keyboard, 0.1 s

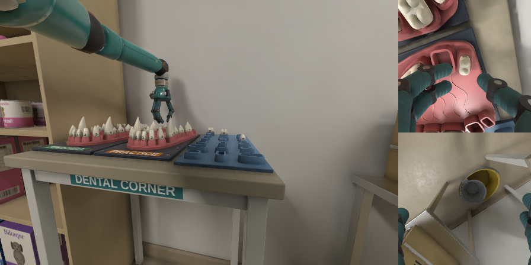R 293 -108 92, 0 100 0, -70 0 72, 126, tips 0 -75 146, 12 74 147, -12 74 147. L -164 30 632, 4 100 -2, 57 -1 82, 29, tips 0 23 146, 12 -22 147, -12 -22 147. Base. Head 46 8. Camera 88, 0 14 99, 100 0 0

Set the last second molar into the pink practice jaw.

L> d14 r9 s9 e3
